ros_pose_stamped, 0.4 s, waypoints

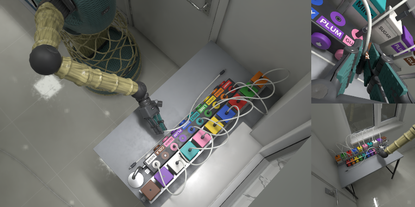R 862 -289 126, 85 -24 -47, 2 -87 48, 14. Base. Camera 1115 -549 1630, -23 22 -95, 74 67 -2
pose: {position: {x: 0.8624, y: -0.2886, z: 0.1259}, orientation: {x: 0.849, y: 0.129, z: 0.466, w: 0.214}}
gripper: {position: 0.0141}
base: {forward: 0.0000, left: 0.0000, turn_left: 0.000}

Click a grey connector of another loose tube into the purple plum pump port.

pose: {position: {x: 0.8733, y: -0.2508, z: 0.1314}, orientation: {x: 0.767, y: 0.047, z: 0.629, w: 0.117}}
gripper: {position: 0.0001}
